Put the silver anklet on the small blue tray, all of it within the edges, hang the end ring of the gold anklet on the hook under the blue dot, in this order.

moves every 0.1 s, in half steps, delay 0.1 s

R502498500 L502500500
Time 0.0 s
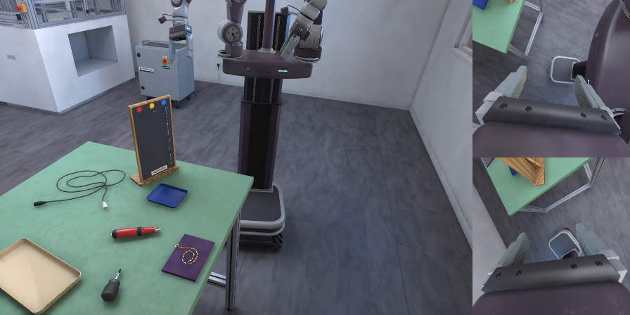C532 R440583585504590457420528553094e485482624 L548571567457590503510501600094e586481621

B501501498
B503505493
L502498500 B505510485
B508515477
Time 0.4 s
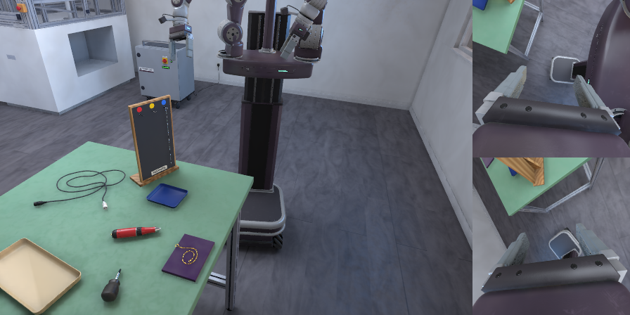C532 R440583587503590457421529554094e487482624 L548571566457590504512501599094e588481619

B512520470
B515525464
B517529457
R501500498 B520533451
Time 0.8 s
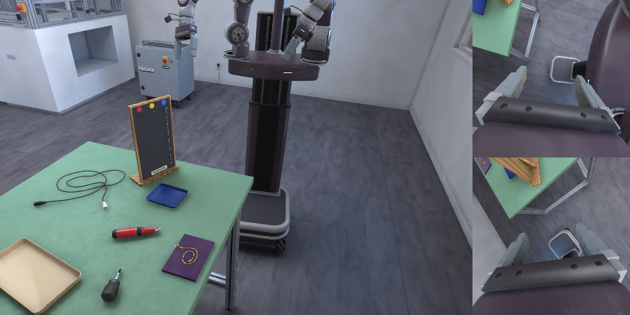C532 R445583590499590456426529561094e493482624 L551571560458590508521501598094e593481611

B522537445
B525541439
B527543434
B529546430
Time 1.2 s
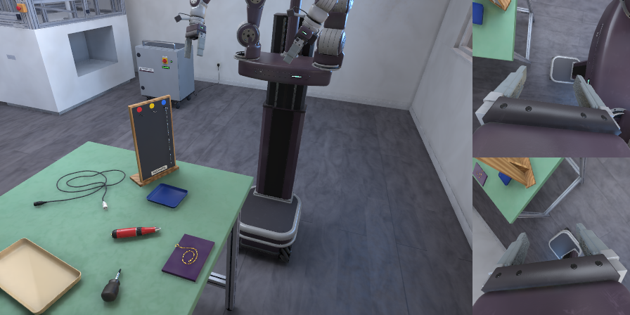C532 R455583597490590458440529575094e510482620 L553571546460590517540501591094e605481585

B530549427
B532551424
B533552421
B534553419
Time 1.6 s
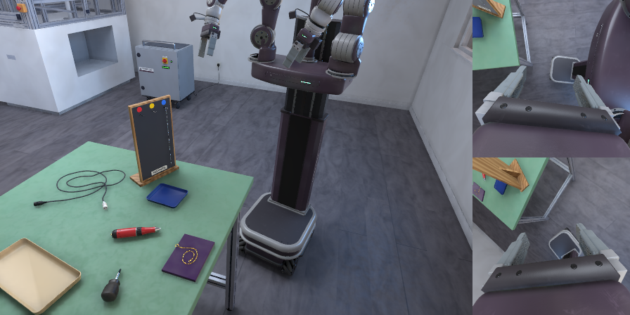C532 R469583602480590461459529587094e527482611 L552571530465590525561501580094e611481555

B535553418
B535553418
B535554418
B534553419
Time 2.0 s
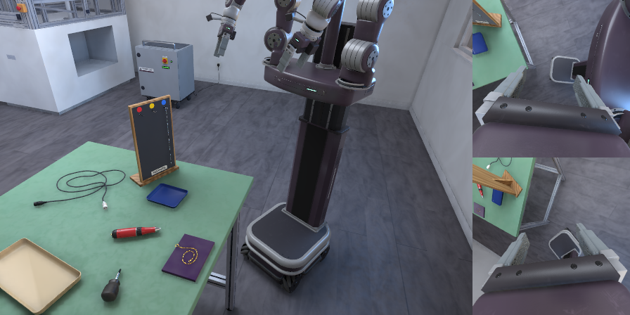C532 R484583603471590467483529594094e543482598 L546571512473590533579501562094e610481522

B533552420
B532551423
B531549426
B530546429
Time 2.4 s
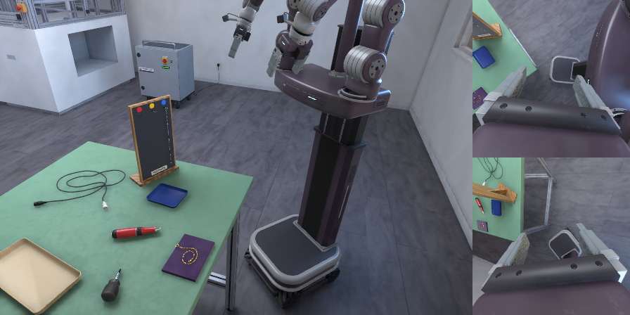C532 R498583601464590475506529596094e554482582 L537571498481590539591501541094e601481492

B527543434
B525541439
B523538444
B520534449
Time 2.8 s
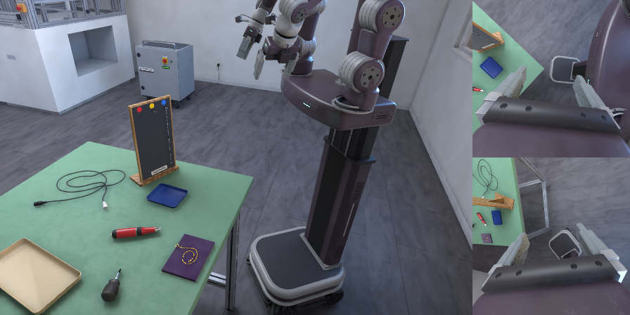C532 R508583597460590483524528593094e560482567 L526571488489590542597501523094e589481471

B517529455
B515525462
B513521469
B509516476
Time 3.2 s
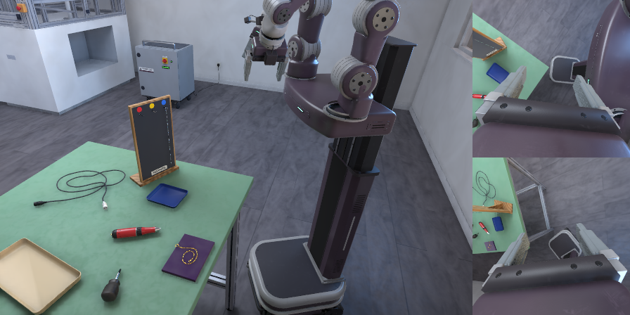C532 R514583594458590487534528590094e562482560 L520571484494590543599501512094e582481461

B506511484
B504506491
hold
hold
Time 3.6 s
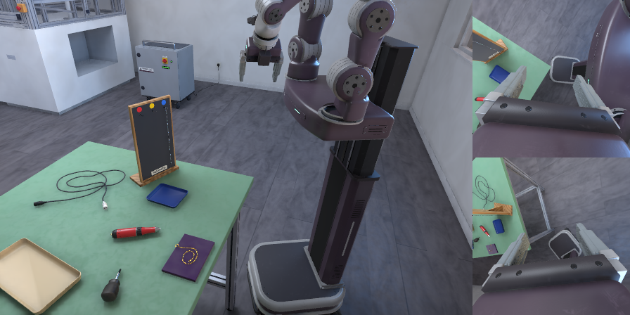C532 R516583592458590489538528588094e562482555 L517571482496590543600501508094e577481455

hold
hold
hold
hold
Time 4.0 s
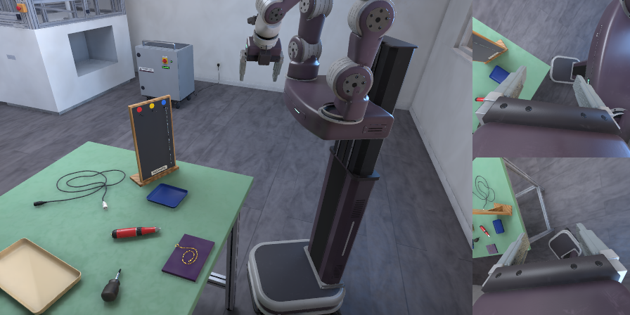C532 R516583593458590489538529588094e562482555 L517571483496590543600501508094e577481455

L499500496
L493506489495504503500
L481516474485508508500
L464526455475514514500
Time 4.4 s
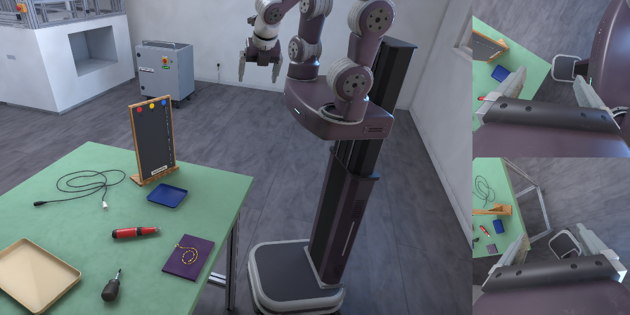C532 R516583593458590489538528588094e562482555 L516573480495592538600504505094e575481455

L447532435466522521500
L427534421457532527500
L409532415450542533500
L391524415445552538500
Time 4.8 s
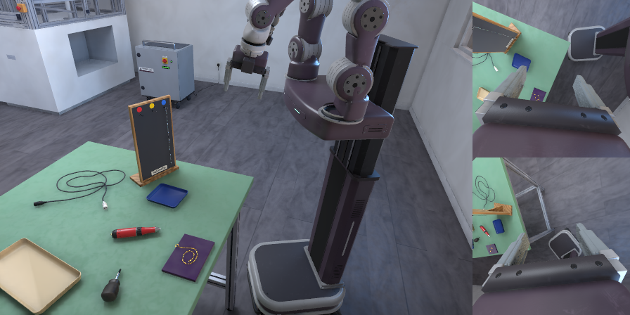C532 R516583593458590489538528588094e562482555 L500580464483598512595520477094e565482456

L377516425444560540500
L366510446446570542500
L362506474451580543500
L369506503455588542500
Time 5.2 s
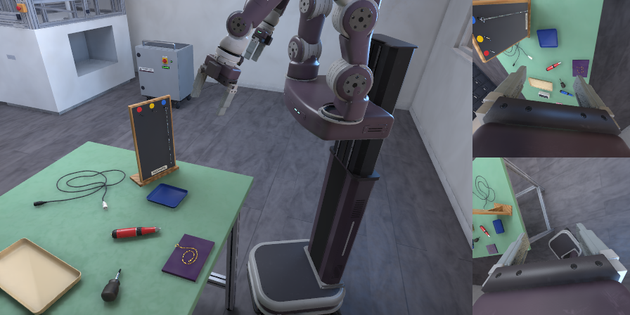C532 R516583593458590489538528588094e562482555 L475583453459591493568526431094e554485456

L386510532461592536500
L407516557469594532500
L433522572476592526500
L462528579482588519500
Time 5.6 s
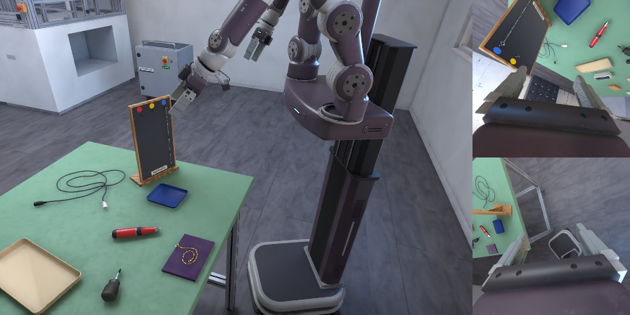C532 R516583593458590489538528588094e562482555 L452588462437577508501511401094e538492456

L486534577489580513500
L506536568494570510500
L517532555498558507500
Re500498500 L520526540499544502500e483526498
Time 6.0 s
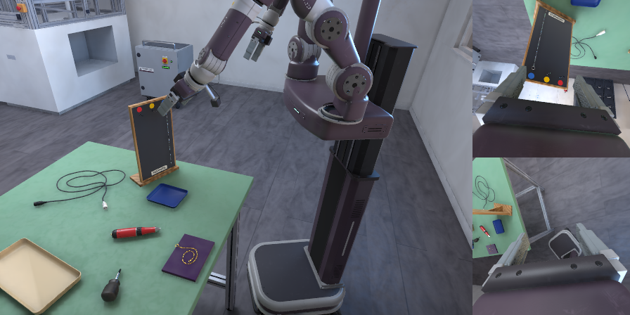C532 R516583593458590489538528588094e562482555 L450596478443574537446501416094e527499456

L517516527499528502500
L511506512500514502500
hold
hold
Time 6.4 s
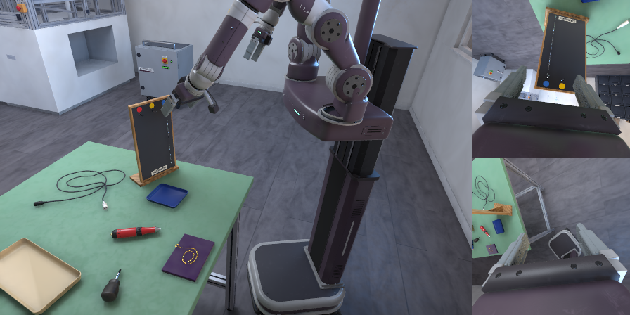C532 R516583593458590489538528588094e562482555 L452599483450573546432500427094e524503455

hold
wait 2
L504496499
hold
hold
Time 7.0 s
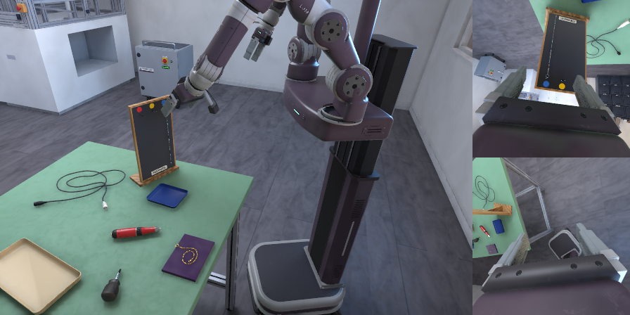C532 R516583593458590489538528588094e562482555 L452599483450573546432500427094e525502455

hold
L495504505500500500460
L487512515500500500460
L481518525500500498460
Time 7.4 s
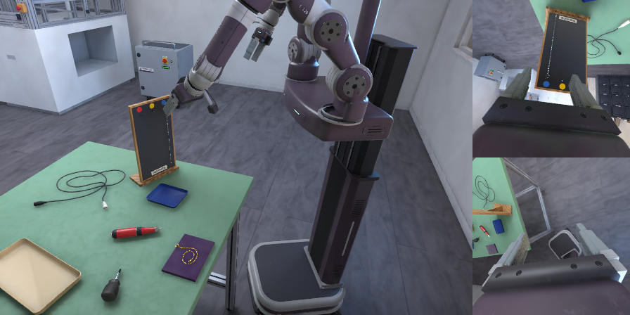C532 R516583593458590489538528588094e562482555 L451600484450573546432500427054e523504456

L476520530500500500470
L476520528
L477518526500500500500
L480512521
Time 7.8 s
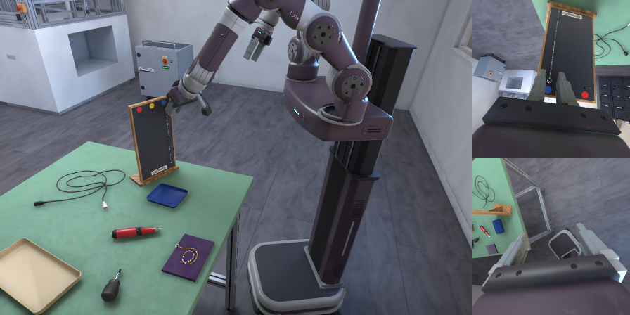C532 R516583593458590489538528588094e562482555 L445605491451574546432500427024e518509460

L486506518
L489500513
L490500509
L495498505
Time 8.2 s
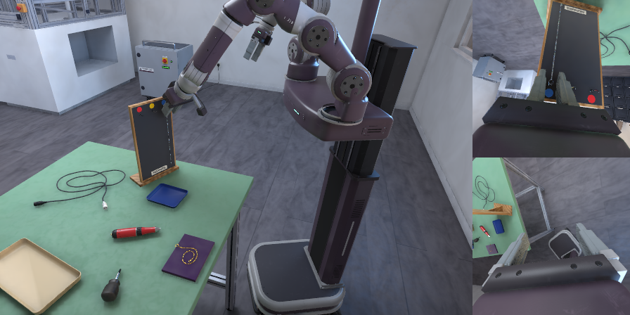C532 R516583593458590489538528588094e562482555 L442607494451574546432500427024e516512462

hold
hold
hold
L501498498500500500484
hold
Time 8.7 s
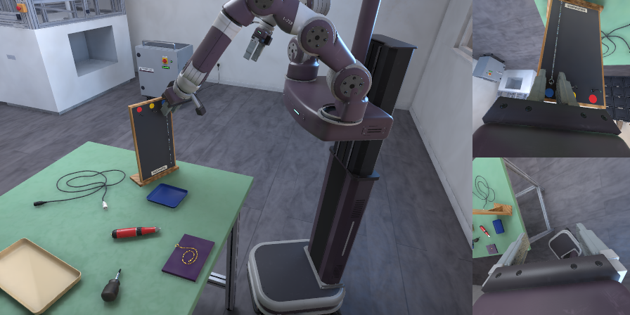C532 R516583593458590489538528588094e562482555 L441607495451574546432500427024e516512462

hold
hold
hold
hold
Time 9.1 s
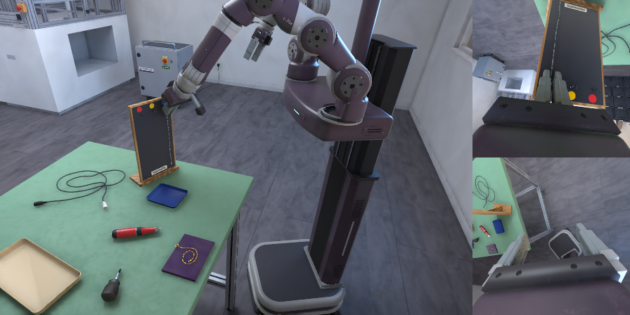C532 R516583593458590489538528588094e562482555 L441606495451574546432500427010e516512462

hold
hold
hold
hold
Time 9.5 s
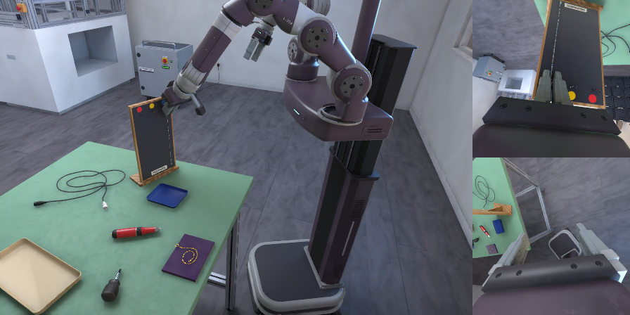C532 R516583593458590489538528588094e562482555 L441606495451574546432500427010e516512462

hold
hold
L507496496
L512492491
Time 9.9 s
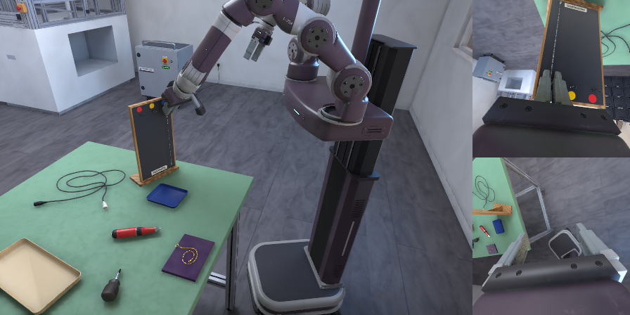C532 R516583593458590489538528588094e562482555 L441606495451574546432500427010e516512462

L514486488
L515482486
L519484483
L520486481
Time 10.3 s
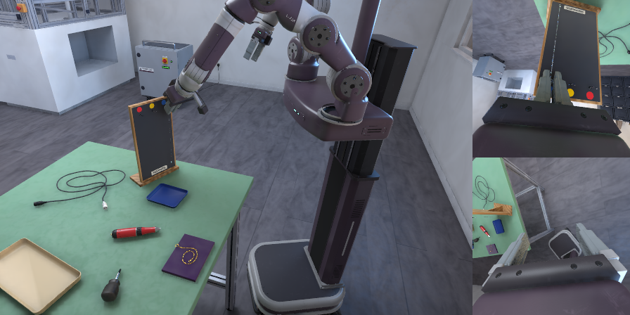C532 R516583593458590489538528588094e562482555 L444604492451574546432500427010e519509460

L525490475
L526492471500498500500
L517498459500494500500
L508502447498490499500
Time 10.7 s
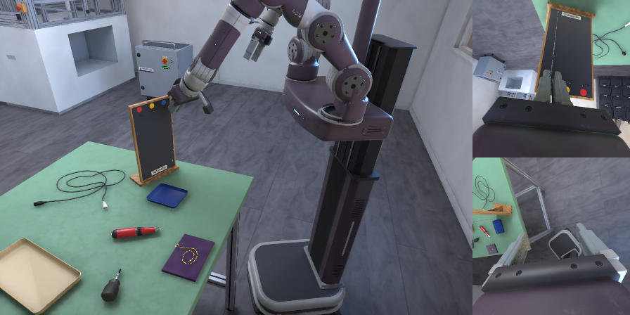C532 R516583593458590489538528588094e562482555 L449602486450574545433500426010e521506457

L496506439498484499500
L487508437500480498500
L485508438500480498500
L486508442498482500500
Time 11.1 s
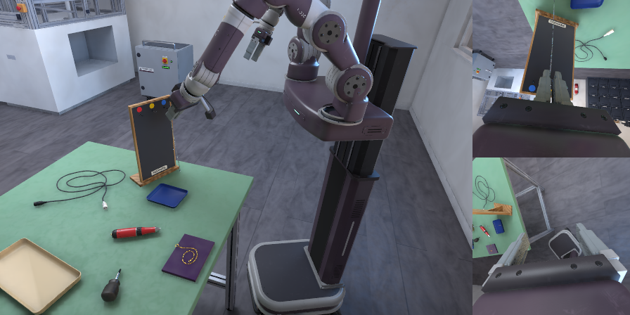C532 R516583593458590489538528588094e562482555 L447604473446575538443500418010e521506452

L488506449498484500500
L491504455498486499500
L493504463500490498500
L495504470500492500500
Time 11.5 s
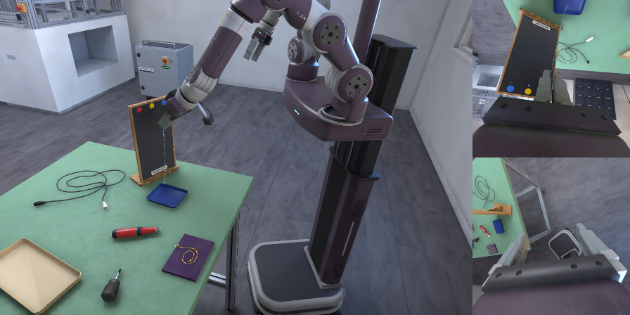C532 R516583593458590489538528588094e562482555 L444605463443576531452500412010e520508448

L495502479498492500500
L498500484
L500498492500498500500
hold
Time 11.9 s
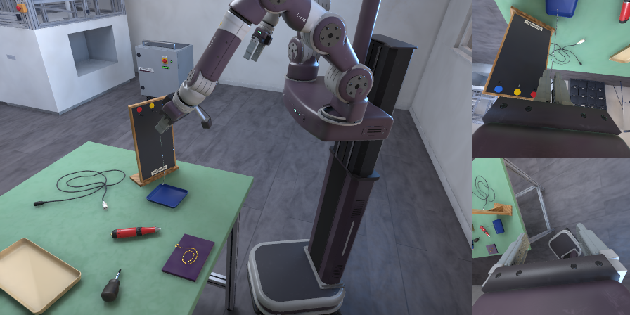C532 R516583593458590489538528588094e562482555 L443606458441576529456500410010e520508447

hold
hold
hold
hold
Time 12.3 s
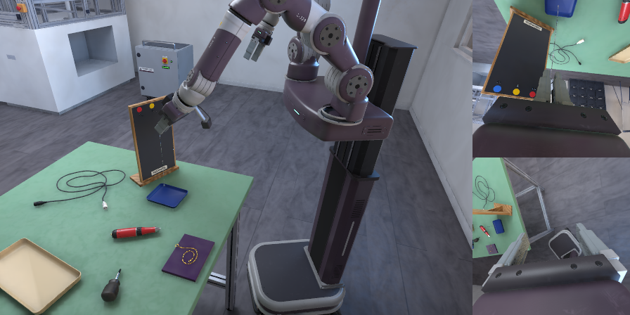C532 R516583593458590489538528588094e562482555 L443606458441576529456500410010e520508447

hold
hold
hold
hold
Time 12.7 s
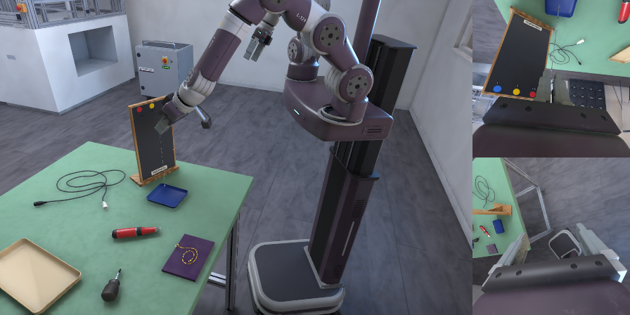C532 R516583593458590489538528588094e562482555 L443606458441576529456500410010e520508447

hold
hold
hold
hold
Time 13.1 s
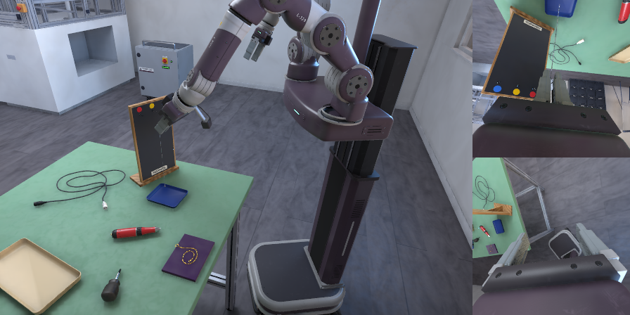C532 R516583593458590489538528588094e562482555 L443606458441576529456500410010e520508447

hold
hold
hold
hold
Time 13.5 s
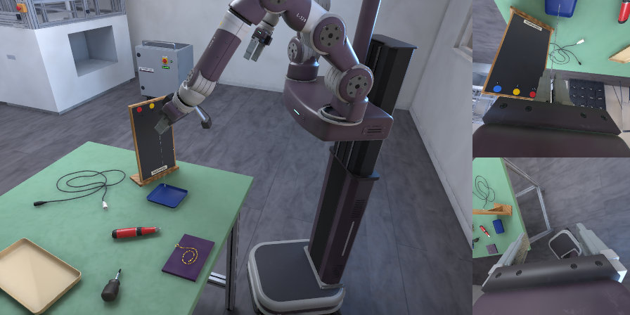C532 R516583593458590489538528588094e562482555 L443606458441576529456500410010e520508447

hold
hold
hold
hold
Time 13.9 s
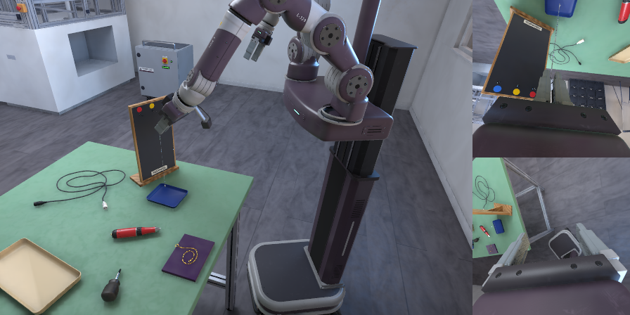C532 R516583593458590489538528588094e562482555 L443606458441576529456500410010e520508447

hold
hold
L501510498
L502524500
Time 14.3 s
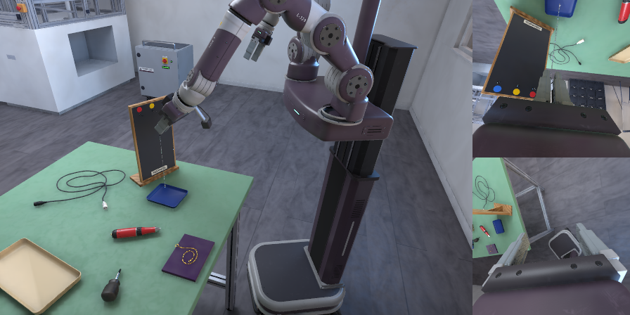C532 R516583593458590489538528588094e562482555 L443606458441576529456500410010e520508447

L502536500
L504544499
L505556497
L505564497500500498500
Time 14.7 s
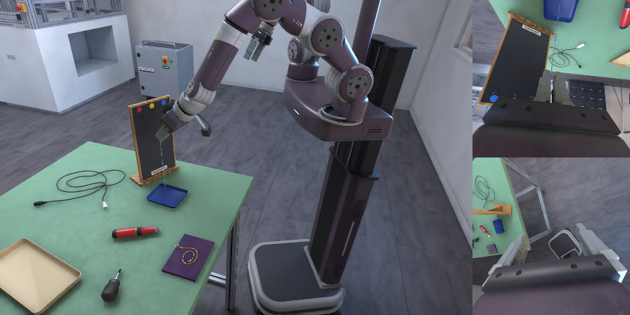C532 R516583593458590489538528588094e562482555 L443614458442576529456500410010e516513447

L507568496
L509570496498498499500
L509572496498498499500
L510572498498500499500
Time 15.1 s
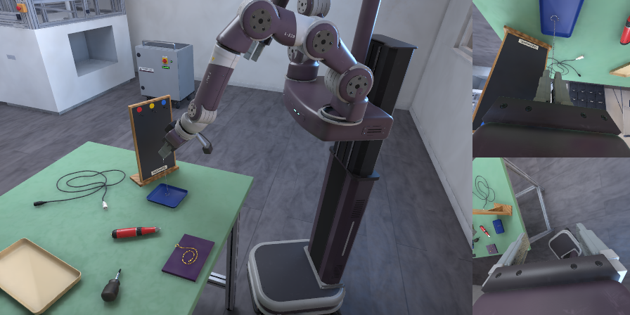C532 R516583593458590489538528588094e562482555 L444632458443577528456500410010e509528446

L508572498498500499500
L507570496500500498500
L509572496499500496500
L509570496
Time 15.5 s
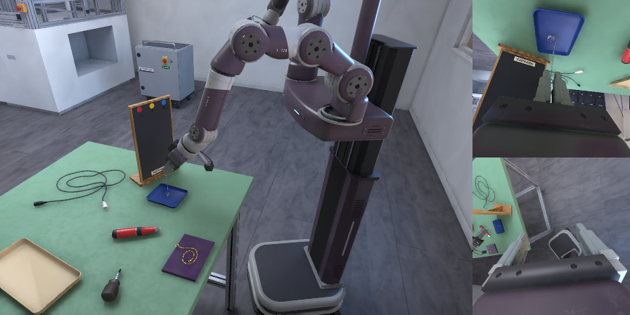C532 R516583593458590489538528588094e562482555 L445646457444578527456500410010e506538445

L509566496498498499500
L507560496
L506550499
L506540499500500498500
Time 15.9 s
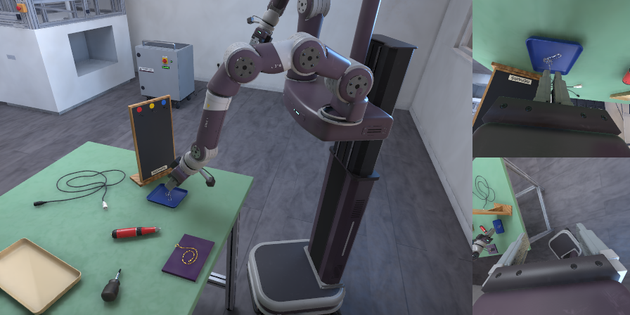C532 R516583593458590489538528588094e562482555 L446661457446580526457500410010e503551445

L505528497
L503518497
L502508500
hold
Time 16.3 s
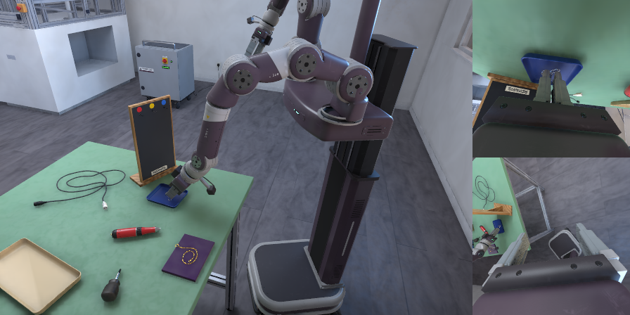C532 R516583593458590489538528588094e562482555 L447669456447580526456500410010e502558444

hold
L502498500500500500507
hold
hold
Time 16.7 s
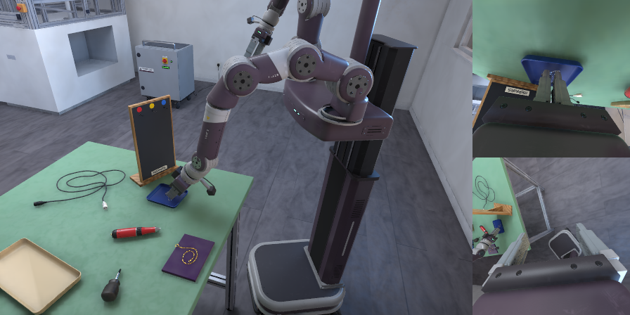C532 R516583593458590489538528588094e562482555 L447669456447580526457500410017e502558444

hold
hold
hold
hold
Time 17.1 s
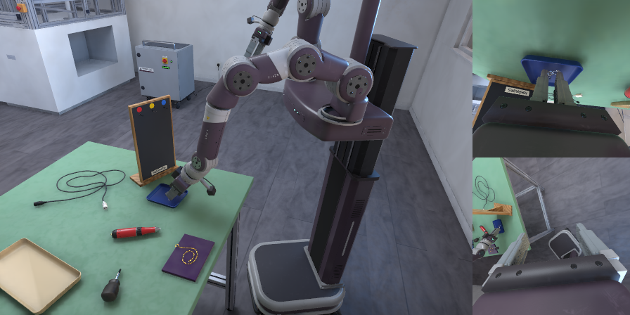C532 R516583593458590489538528588094e562482555 L447669456447580526457500410017e502558444

hold
hold
hold
hold
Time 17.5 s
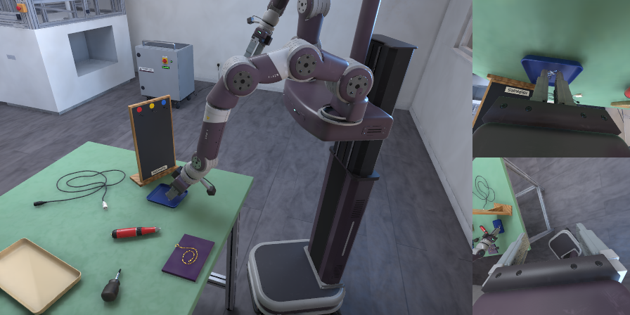C532 R516583593458590489538528588094e562482555 L447669456447580526457500410017e502558444

hold
L502486500
L502470500
L502456500
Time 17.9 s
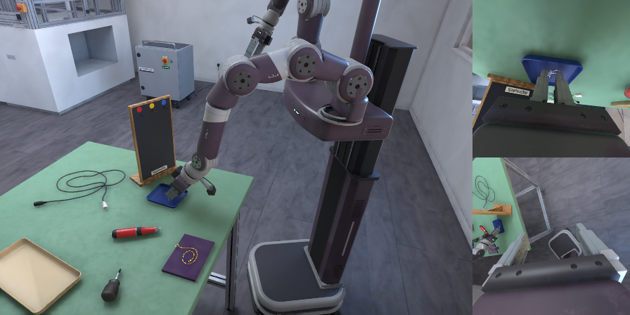C532 R516583593458590489538528588094e562482555 L447667456447580526457500410017e503555444

L501444498
L507434486500498500500
L513434470500494502500
L523452441500490502500
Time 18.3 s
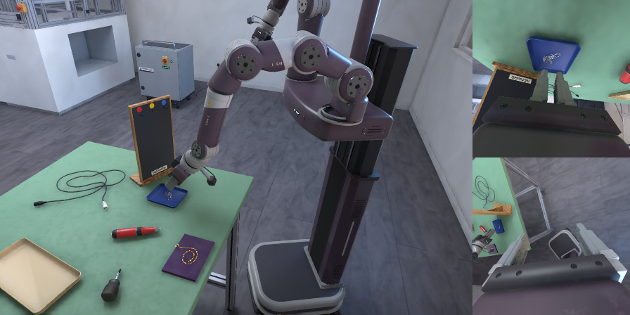C532 R516583593458590489538528588094e562482555 L448654454446580525458500409017e505542443

L531474416500488502500
L535490407501486504500
L537496405501484504500
L537500405500484502500
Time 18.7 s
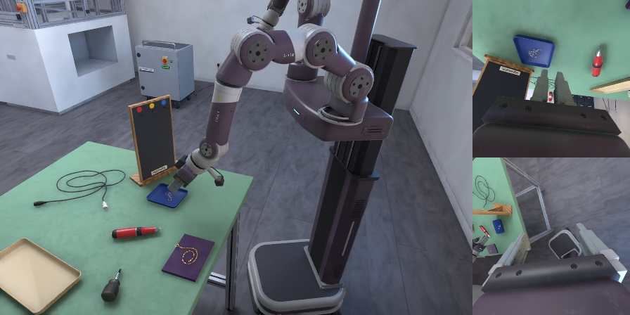C532 R516583593458590489538528588094e562482555 L454649437442579520467499406017e510538430

L537500405500484502500
L537502405501486504500
L536508409501486504500
L532518418500488502500
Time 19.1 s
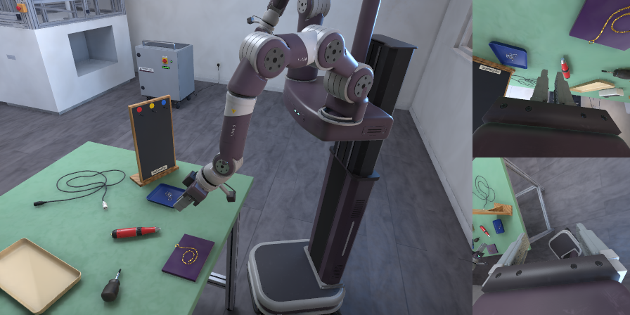C532 R516583593458590489538528588094e562482555 L462650416438577514477500403017e517540416

L527526432
L520530448498496500500
L515532461
L512524472
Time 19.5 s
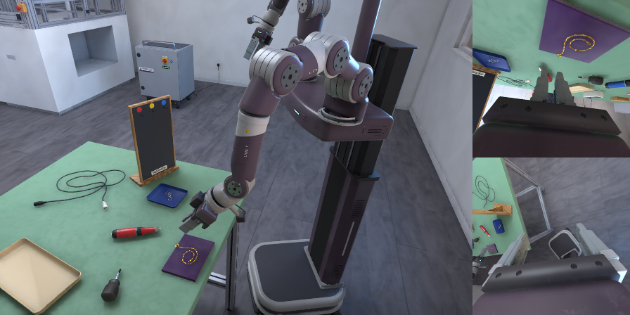C532 R516583593458590489538528588094e562482555 L467655403437576512482500402017e520545409

L510516481
L506508490
hold
hold
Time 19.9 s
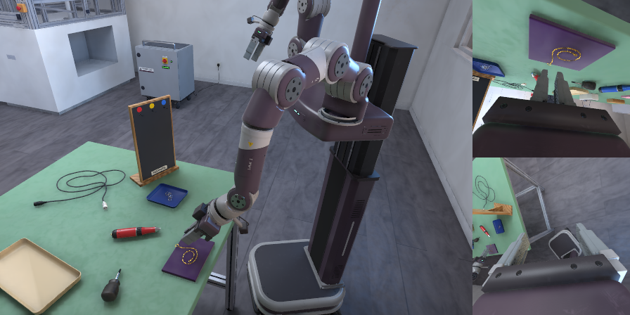C532 R516583593458590489538528588094e562482555 L469660398437577511482500402017e522550405

hold
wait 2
L500496502
hold
L500498502
